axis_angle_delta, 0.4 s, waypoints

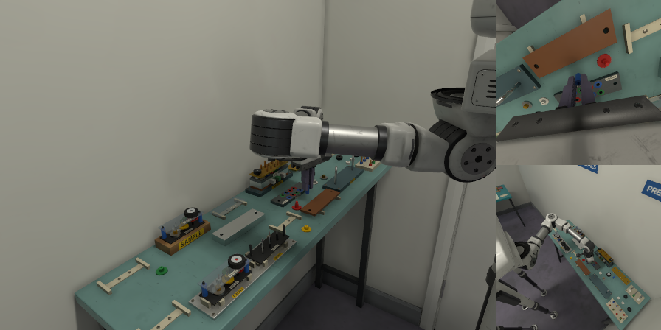R 647 -134 857, 1 0 -100, 20 98 0, 11. Base. Camera 160 734 1347, 60 -70 -39, -78 -63 -5

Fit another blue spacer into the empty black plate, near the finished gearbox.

position: -0.9 6.6 4.7; rotation: 0.03 0.01 -1.00 14.6; gripper: 0.0
base: 0.0 0.0 0.0
